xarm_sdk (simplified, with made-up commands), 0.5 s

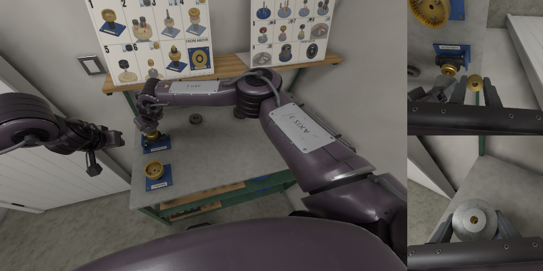R 624 155 1021, 47 32 -82, 56 -83 0, 70. L 488 245 1080, 52 1 -85, 1 100 1, 28. Base. Head -12 51. Camera 131 -12 1497, 61 -13 -78, -21 -98 0
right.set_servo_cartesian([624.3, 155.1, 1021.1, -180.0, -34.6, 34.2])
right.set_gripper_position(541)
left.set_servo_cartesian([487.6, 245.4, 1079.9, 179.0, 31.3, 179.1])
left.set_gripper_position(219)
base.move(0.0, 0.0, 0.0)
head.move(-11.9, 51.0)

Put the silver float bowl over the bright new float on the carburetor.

right.set_servo_cartesian([623.9, 153.4, 1008.3, -180.0, -34.7, 34.2])
right.set_gripper_position(473)
left.set_servo_cartesian([487.7, 245.2, 1080.1, 179.0, 31.3, 179.1])
left.set_gripper_position(126)
base.move(0.0, 0.1, 0.0)
